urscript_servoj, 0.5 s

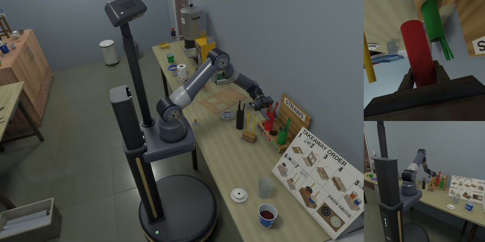R joints -9 61 71 -71 78 130, 608 -118 990, 9 -92 -38, 99 11 -2, 46. Torso joints 570. Base. Camera -79 -1095 1938, 14 76 -63, 96 -26 -11
servoj([-0.1633, 1.0727, 1.2367, -1.2356, 1.3544, 2.2618])
rq_move(148)
set_torso([0.570])
set_base([0.000, 0.000, 0.0000])

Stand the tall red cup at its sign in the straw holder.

servoj([-0.1966, 1.2828, 0.9864, -1.2486, 1.3445, 2.2317])
rq_move(150)
set_base([0.000, 0.000, 0.0001])
